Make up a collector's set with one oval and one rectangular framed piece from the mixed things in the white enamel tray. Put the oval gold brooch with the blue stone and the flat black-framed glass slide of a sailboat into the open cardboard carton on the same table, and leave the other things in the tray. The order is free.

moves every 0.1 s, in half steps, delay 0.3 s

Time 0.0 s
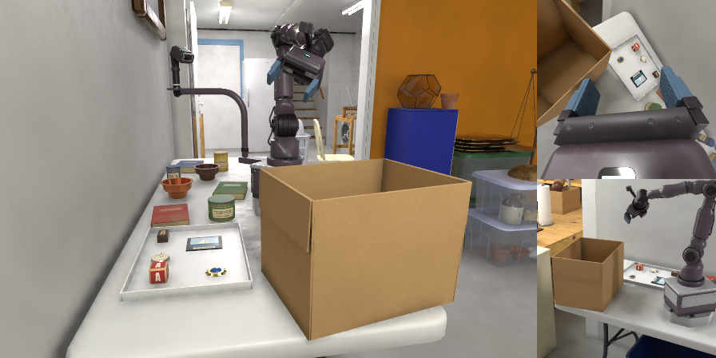C514 R512497465447564444415458533094e515453563

hold
R494508499501502496500
R486522500502506490500
R475538502505512483500
R465552503506518475500
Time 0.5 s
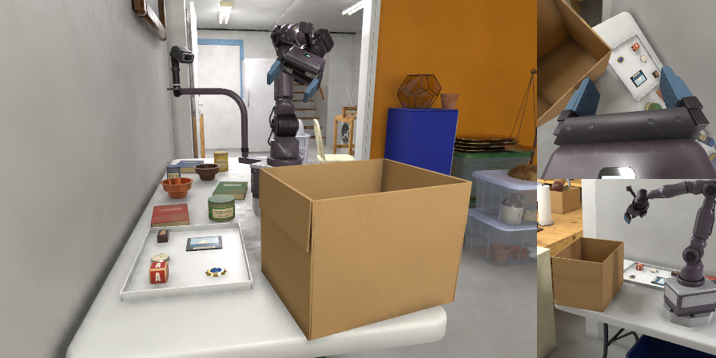C514 R512497465447564445415459533094e515453563

R459560502506522473500
R457562502506522473500
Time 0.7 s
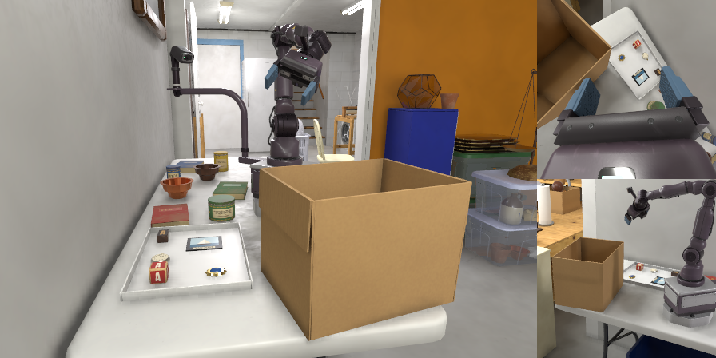C514 R510500466449567447414463535094e515453563

R455564503506524475500
R453564505506526477500
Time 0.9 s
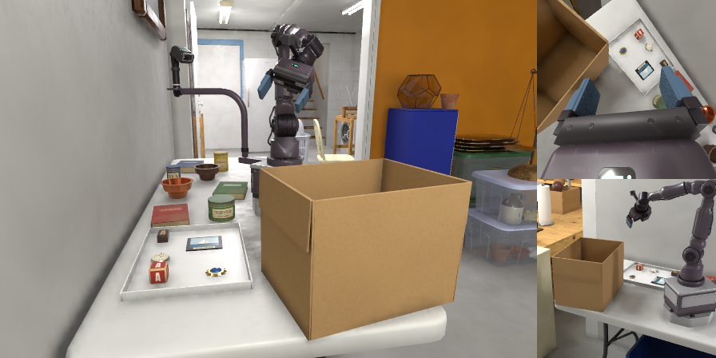C514 R505507466452574452414471541094e515453561

R450566507503528478500
R448570508503528480500
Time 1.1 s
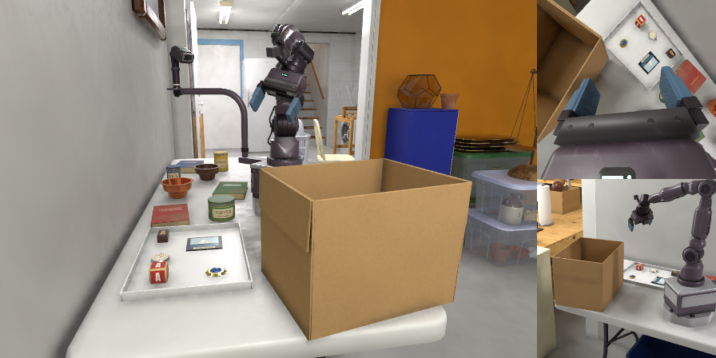C514 R500514466456579458415479548094e515452559

R446572508503530482500
R446574510500532484500
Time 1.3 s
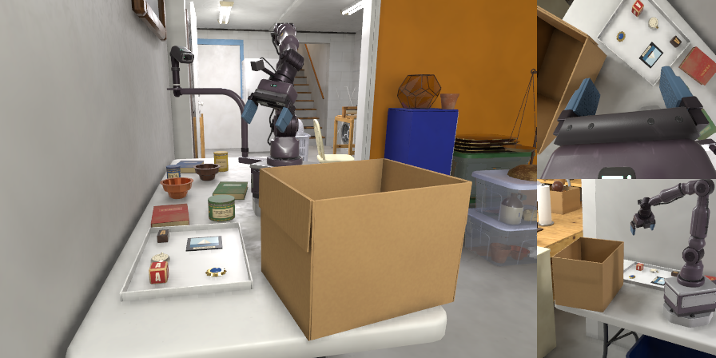C514 R496519467459583463418484554094e515452555

R444576510500534488500
R442580511500534490500
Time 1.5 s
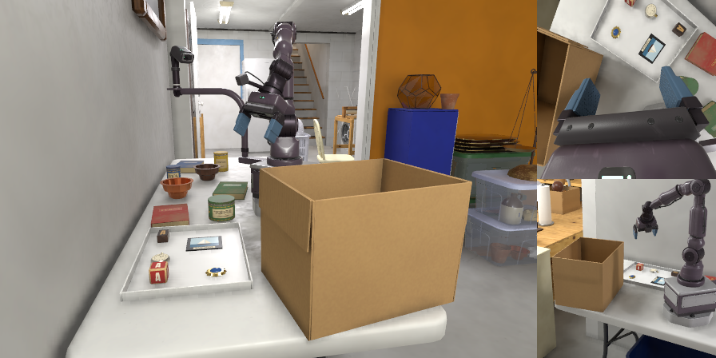C514 R491527467462587468423490563094e515452550

R442582511499534492500
R442582511499534492500
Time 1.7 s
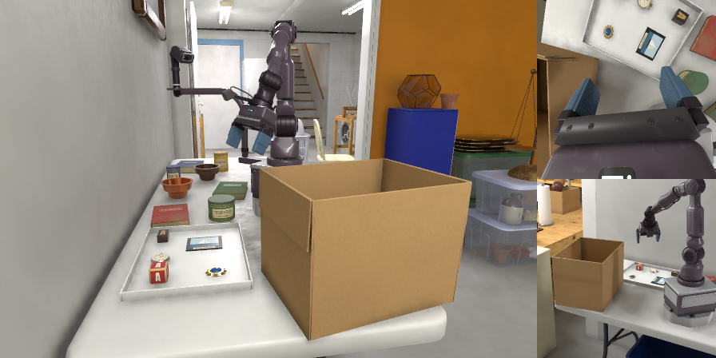C514 R485535469464589473431494572094e515452544

R440584511499532494500
R440584511501530494500
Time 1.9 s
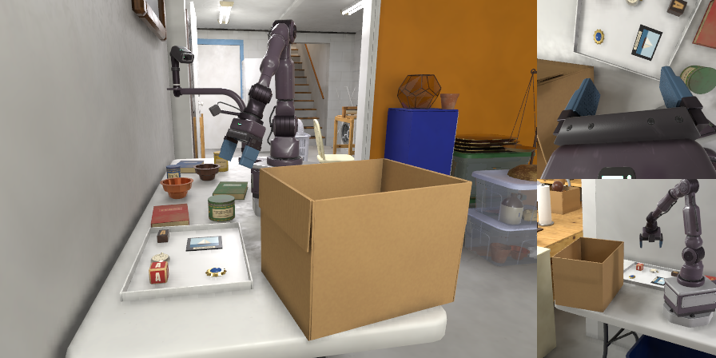C514 R476547470464591478444497583094e514453536

R442584509501530496500
R442586509501528496500
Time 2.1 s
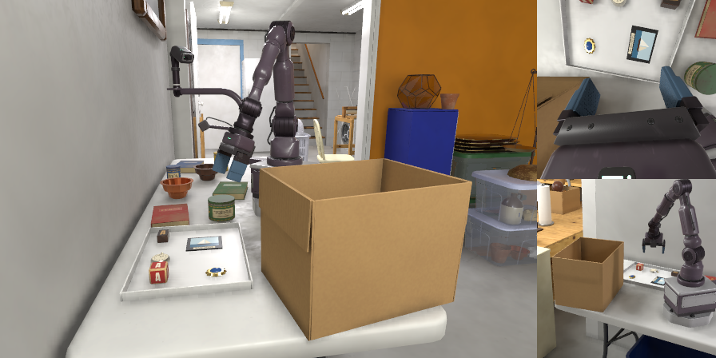C514 R470556472464592483455499589094e511455527

R448584508501524496500
R457582505500520498500
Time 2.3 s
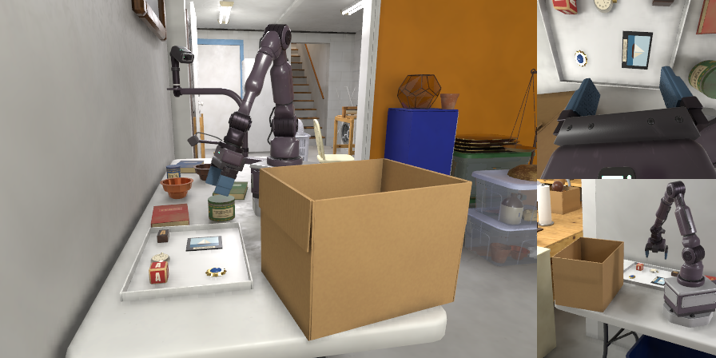C514 R463566473465593488466500594094e508460518

R471572504500514500500
R486558502
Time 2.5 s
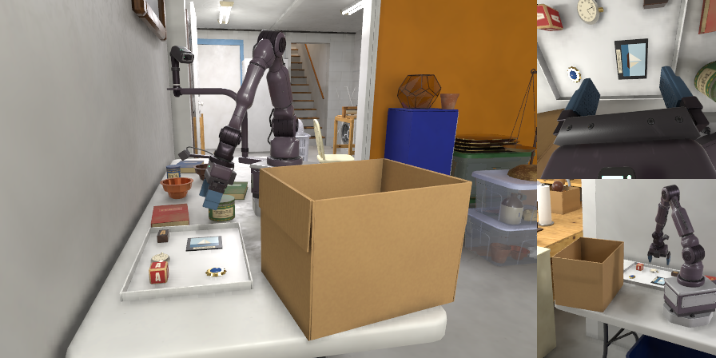C514 R458573474465593491474500596094e503465509

R494536499500502500500
hold
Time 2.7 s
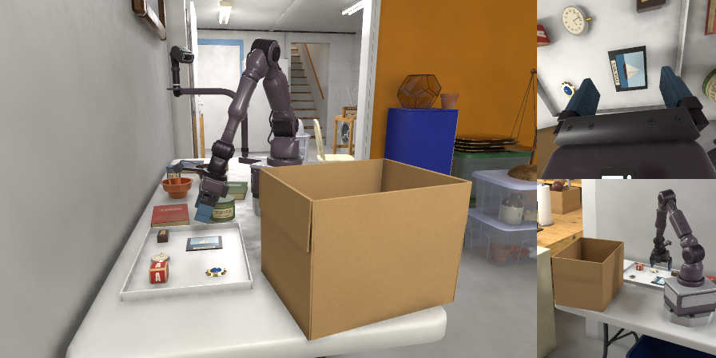C514 R453583475465594494482500598094e499472502

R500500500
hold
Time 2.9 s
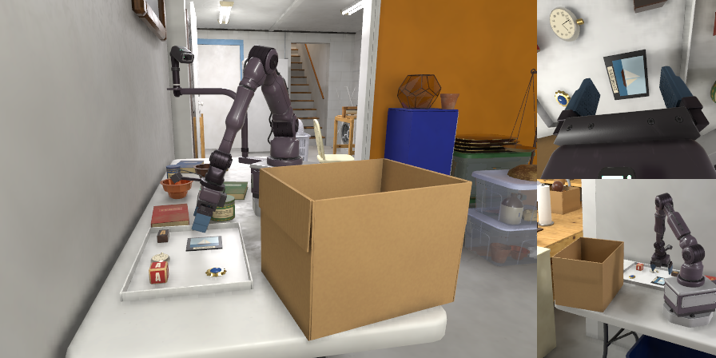C514 R451590475465594495485500599094e497477497

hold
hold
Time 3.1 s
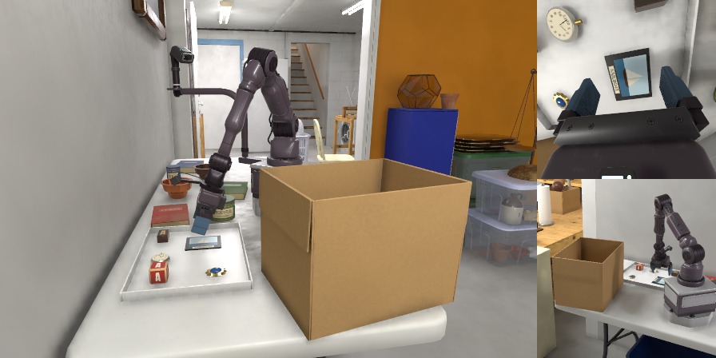C514 R451591475465594495485500599094e497479496

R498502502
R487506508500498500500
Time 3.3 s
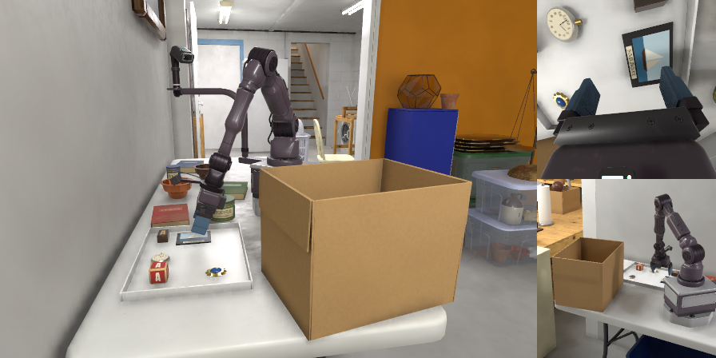C514 R451591475465594495485500599094e497479496

R473512516
R462522523500496500500
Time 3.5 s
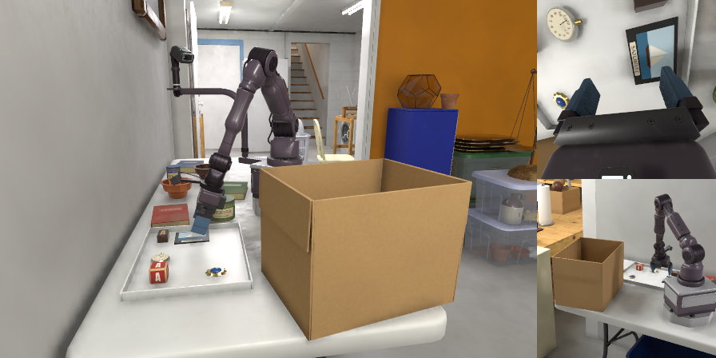C514 R451591475465594495485500599094e497479496

R458532526
R469536519498498500500
